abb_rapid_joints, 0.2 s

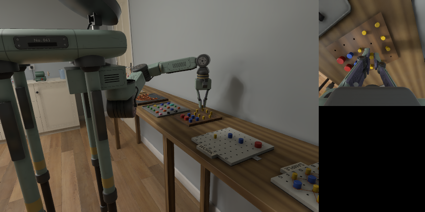R joints -58 105 77 103 73 99 74, 699 32 78, 0 0 -100, 85 -53 0, 10. Torso joints 582. Base. Camera 6 -788 383, 44 86 -28, 88 -46 -4
MoveAbsJ [-57.8,104.6,77.2,103.4,72.7,98.8,73.6], vmax, fine, tool0;
g_MoveTo 9.9;
Set_torso [582.0];
Set_base [0.0,0.0,0.0];

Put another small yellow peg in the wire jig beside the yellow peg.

MoveAbsJ [-55.6,106.0,75.6,106.9,70.3,98.6,68.3], vmax, fine, tool0;
g_MoveTo 0.0;
Set_base [-0.1,-0.2,0.0];
